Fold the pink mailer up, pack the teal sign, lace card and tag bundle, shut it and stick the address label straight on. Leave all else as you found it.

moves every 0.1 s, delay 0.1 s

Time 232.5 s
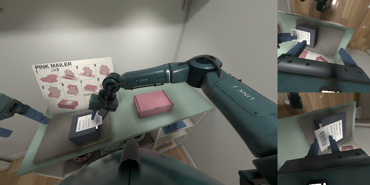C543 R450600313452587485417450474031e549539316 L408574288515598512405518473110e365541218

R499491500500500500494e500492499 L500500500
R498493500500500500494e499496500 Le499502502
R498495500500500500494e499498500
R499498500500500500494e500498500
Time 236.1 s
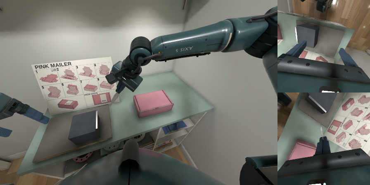C543 R478572331456587523423450540000e574511308 L409574288515598512405518473110e365542219

R536504519500519500500
R537507521500519500500e520496491
R537508521500519499500
R538508520500519499500
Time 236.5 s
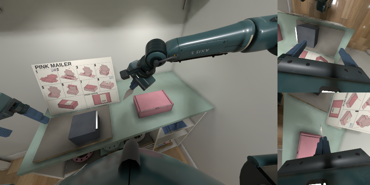C543 R493574340463586535438450560000e583510304 L409574288515598512405518473110e365542219

R539508520500519500500
R539508521500519500500
R539509520500519499500
R539509520500518499500e514503493
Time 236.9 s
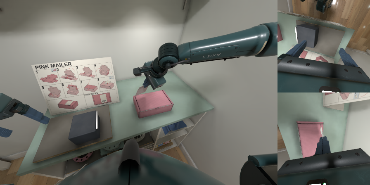C543 R510578348475587543457450575000e591511301 L409574288515598512405518473110e365542219

R537508519500517500500e512502493
R529505515501514500500
R519504510500510500500
R509502505500505499500
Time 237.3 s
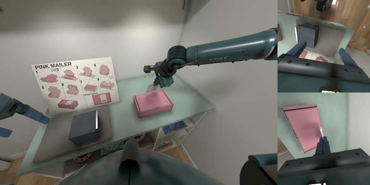C543 R524581355485587548475450583000e597512298 L408574288515598512405518473110e365542219

R503501501
hold
hold
R500506501
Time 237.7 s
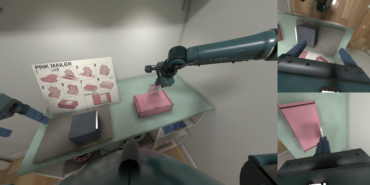C543 R526581356487587548477450583000e597512298 L409574288515598512405518473110e365542219

R500512501500501501500
R500513497
R501511493
R503511489
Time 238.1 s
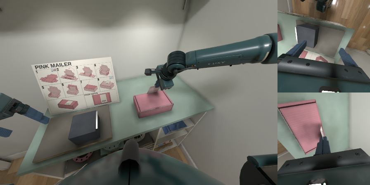C543 R526585355487587548478450584000e597514298 L409574288515598512405518473110e365542219

R505512486
R505515485497500499500
R504517486494500498500
R502519489490500497500
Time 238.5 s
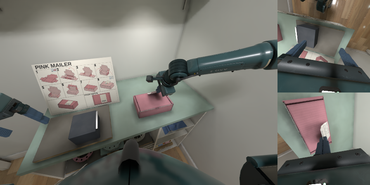C543 R528591349488588546478452585000e599516298 L409574288515598512405518473110e365542219

R501520493487499497500e490502508
R501518496486500496500
R501515498485500495500
R500512500484500495500
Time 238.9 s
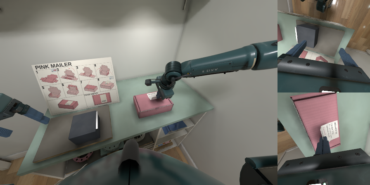C543 R528599346493595529475470592000e596518301 L409574288515598512405518473110e365542219

R500510501484500496500
R500508500485500496500
R500505498485500496514
R500507497485500496500
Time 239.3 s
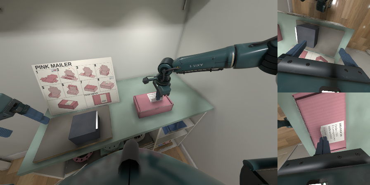C543 R528603347499600506474494596000e589521306 L409574288515598512405518473110e365542219

R501509497486500496525
R500511498486500496500
R500512499488500497520
R500511500493500498500
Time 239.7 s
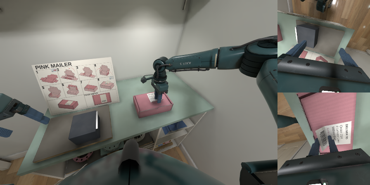C543 R528607345504598482475519595037e581527311 L409574288515598512405518473110e365542218

R501508500
R501505498
R501505496500500500511
R502504494
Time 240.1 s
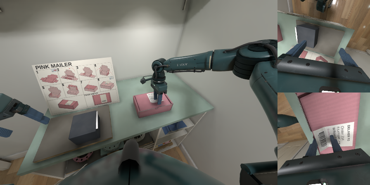C543 R529607345505598480475520595045e580528311 L409574288515598512405518473110e365542219

R502504495499500500512
R503504493
R502504495499500500512
R502505495
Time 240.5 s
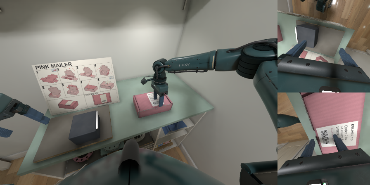C543 R529607343505598481475520595066e581527311 L409574288515598512405518473110e365542219

hold
R501505499499500499500
hold
R501500501501500500500
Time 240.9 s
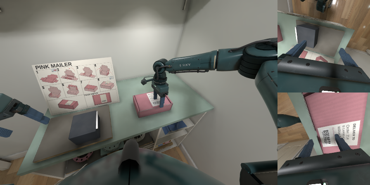C543 R529607342505598481475519595072e582527310 L409574288515598512405518473110e365542219

R499495506503500501494
R495495521506500501500e493495501
R491500532509500502500e487498504
R493508525
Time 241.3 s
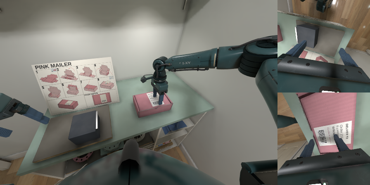C543 R528605348503599488474513596066e581525310 L408574288515598512405518473110e365542219

R498513509504500501500
R501511501508500502500
R501510500514500504500
R501507499514500504500
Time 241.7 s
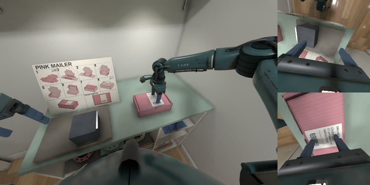C543 R527608353500600500474500597066e580526311 L409574288515598512405518473110e365542219

R501503499511500503500
R501504499506500502500
hold
R501506499
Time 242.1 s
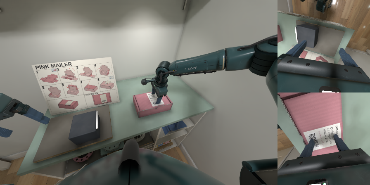C543 R526608353496599514474486596066e586523308 L409574288515598512405518473110e365542219

hold
R502503499500500500514
R504488501497500499500
R509470503495500498538
R518463503496500499500
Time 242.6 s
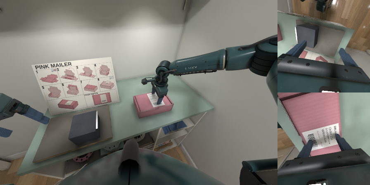C543 R527606352497599511474489596080e586523308 L409574288515598511405518473110e365542219

R530468499496500499500
R540475497
R545478496498500500500e531492478
R547480495498500499500e529495478
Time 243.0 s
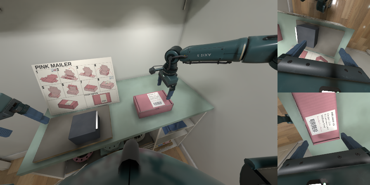C543 R539592352498600506474494596110e594518302 L409574288515598512405518473110e365542219

R547480495498500499500e528497477
R547480496498500499500e526498477
R548480496498500499500e524500477
R546481496498500499500e520500479
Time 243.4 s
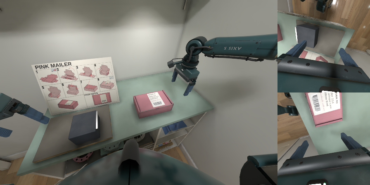C543 R559584350499600503474497597110e607517292 L409574288515598512405518473110e365542219

R542482496e517500481
R533485497499500500500
R523490498499500499500
R512495499499500499500
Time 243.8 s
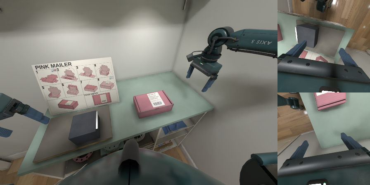C543 R577576348499600501474499597110e614517283 L409574288515598512405518473110e365542219

hold
hold
hold
hold
